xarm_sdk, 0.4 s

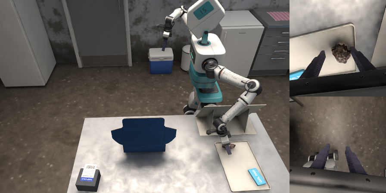R 346 -240 335, 14 -4 -99, -26 -97 0, 50. L -40 608 29, -41 1 -91, -5 -100 0, 81. Base. Camera 521 1534 1333, 0 -75 -66, -100 1 -2
right.set_servo_cartesian([346.4, -239.9, 334.6, -179.9, -8.2, -14.9])
right.set_gripper_position(330)
left.set_servo_cartesian([-39.7, 607.6, 29.1, 179.7, 24.0, -2.7])
left.set_gripper_position(536)
base.move(0.0, 0.0, 0.0)

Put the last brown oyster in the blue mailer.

right.set_servo_cartesian([346.4, -240.0, 334.6, -179.9, -8.2, -14.9])
left.set_servo_cartesian([-40.5, 608.2, 23.1, 179.9, 24.0, -2.6])
